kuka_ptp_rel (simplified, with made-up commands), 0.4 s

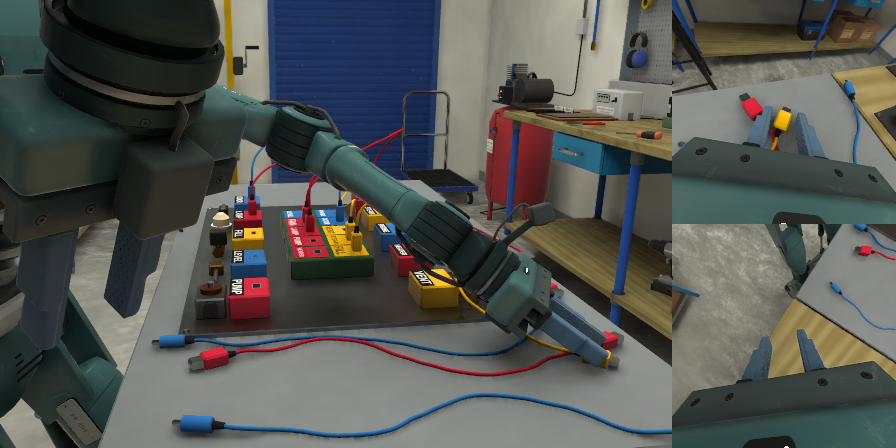R joints 110 79 -99 99 -63 115 -123, 332 -399 208, -36 21 -91, 50 87 0, 36. L joints 69 2 -90 51 -160 38 69, 711 -33 22, 82 -20 -53, -24 -97 0, 33. Torso joints 401. Base. Camera 494 -677 336, -10 96 -27, 99 11 0

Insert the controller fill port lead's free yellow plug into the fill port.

R: PTP_REL {A1 0.08, A2 0.15, A3 0.06, A4 0.19, A5 0.04, A6 0.07, A7 0.09}
L: PTP_REL {A1 -0.18, A2 -0.08, A3 0.04, A4 0.06, A5 -0.59, A6 0.28, A7 0.51}
L: GRIP(33.0)
